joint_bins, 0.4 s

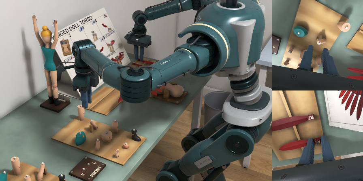R joints 81 40 -97 82 85 -76 -48, 522 -229 25, 0 1 -100, 100 1 0, 17. L joints 91 80 -91 109 -90 89 -138, 396 399 139, 0 0 -100, 21 -98 0, 22. Torso joints 314. Base. Camera -351 1396 909, 41 -76 -50, -88 -48 1

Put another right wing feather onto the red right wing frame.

128 128 128 128 128 128 128 26 128 128 128 128 128 128 128 50 128 128 128 128
